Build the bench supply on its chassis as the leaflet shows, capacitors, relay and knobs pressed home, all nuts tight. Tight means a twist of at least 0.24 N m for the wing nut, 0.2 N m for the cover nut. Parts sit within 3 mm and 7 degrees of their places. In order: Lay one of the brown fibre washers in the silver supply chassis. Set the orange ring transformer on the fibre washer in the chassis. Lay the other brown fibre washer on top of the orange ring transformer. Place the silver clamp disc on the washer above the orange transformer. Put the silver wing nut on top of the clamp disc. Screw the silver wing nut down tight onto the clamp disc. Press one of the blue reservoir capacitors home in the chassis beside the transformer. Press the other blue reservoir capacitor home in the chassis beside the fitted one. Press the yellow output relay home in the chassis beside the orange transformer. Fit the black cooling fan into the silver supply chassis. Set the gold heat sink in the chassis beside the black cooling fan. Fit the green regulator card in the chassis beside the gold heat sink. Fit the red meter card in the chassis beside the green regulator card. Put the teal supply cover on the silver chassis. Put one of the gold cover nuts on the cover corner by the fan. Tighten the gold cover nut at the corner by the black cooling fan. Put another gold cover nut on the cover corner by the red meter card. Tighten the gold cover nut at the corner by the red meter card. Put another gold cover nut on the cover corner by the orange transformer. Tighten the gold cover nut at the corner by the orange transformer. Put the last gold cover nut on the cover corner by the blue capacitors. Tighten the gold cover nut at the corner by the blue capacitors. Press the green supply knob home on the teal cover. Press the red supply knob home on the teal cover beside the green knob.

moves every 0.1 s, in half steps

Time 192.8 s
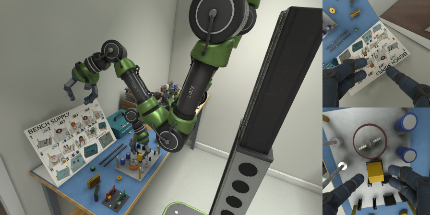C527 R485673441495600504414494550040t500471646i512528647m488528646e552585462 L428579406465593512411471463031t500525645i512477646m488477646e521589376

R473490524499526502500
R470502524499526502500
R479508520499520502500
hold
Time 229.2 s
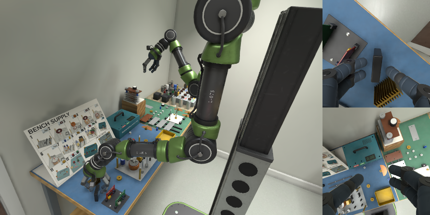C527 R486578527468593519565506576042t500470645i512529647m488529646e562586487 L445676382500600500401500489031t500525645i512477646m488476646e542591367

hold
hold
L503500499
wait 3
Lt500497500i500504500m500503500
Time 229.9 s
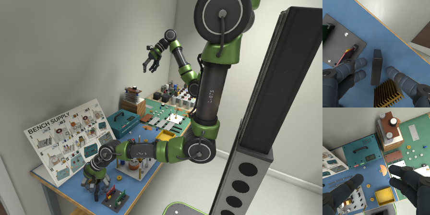C527 R486578527468593519565506576042t500470645i512529647m488529646e562586487 L445677382500600500401500489031t500524645i512477646m488476646e542591367

Lt500496500m500504500
Lt500496500i500505500m500504500
Lt500496500i500505500m500504500
Lt500496500i500505500m500504500
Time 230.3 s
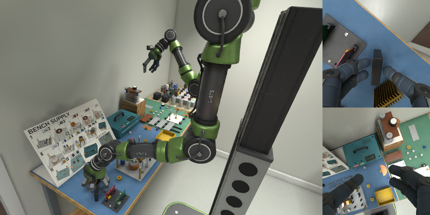C527 R486578527468593519565506576042t500470645i512529647m488529646e562586487 L445677382500600500401500489021t500520645i512482646m488481646e542591367

Lt500496500i500505500m500504500
Lt500496500i500505500m500504500
Lt500496500i500505500m500504500
Lt500496500i500505500m500504500
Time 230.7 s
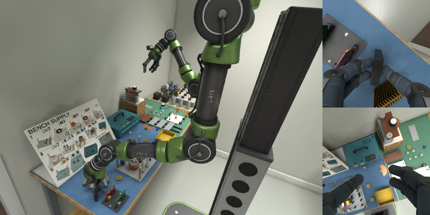C527 R486578527468593519565506576042t500470645i512529647m488529646e562586487 L445677382500600500401500489013t500516645i512487647m488485646e542591367

Lt500501500i500499500m500504500
Lt500497499i500503499m500502500
Lt500491496i500508497m500505498
Lt500484493i500512495m500509496
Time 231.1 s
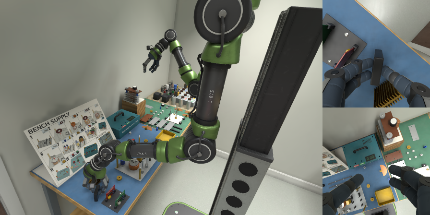C527 R486578527468593519565506576042t500470645i512529647m488529646e562586487 L445677382500600500401500489011t500515645i512488647m488486647e542591367

Lt500484493i500513494m500511495
hold
Lt500486494
Li500513495
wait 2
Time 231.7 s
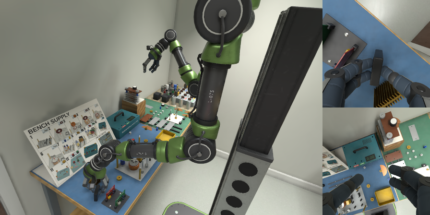C527 R486578527468593519565506576042t500470645i512529647m488529646e562586487 L445677382500600500401500489010t500514644i512488646m488486646e542591367

L501484498
L501468498
L501442498
L504424505
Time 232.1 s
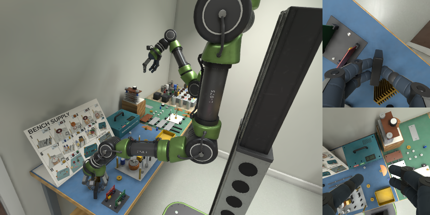C527 R486578527468593519565506576042t500470645i512529647m488529646e562586487 L445672382500600500401500489010t500514644i512488646m488486646e543590367

L514414528500506500500
L528418557501512498500
L539426586499518497500
L547438604499520497500
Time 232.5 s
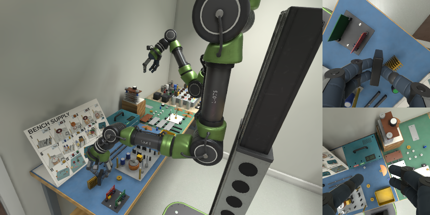C527 R486578527468593520565506576042t500470645i512529647m488529646e562586487 L448660389500600500400500494010t500514644i512488646m488486646e547590365

L551448616499522497500
L553458622501522498500
L554470625501524498500
L554480627502524497500
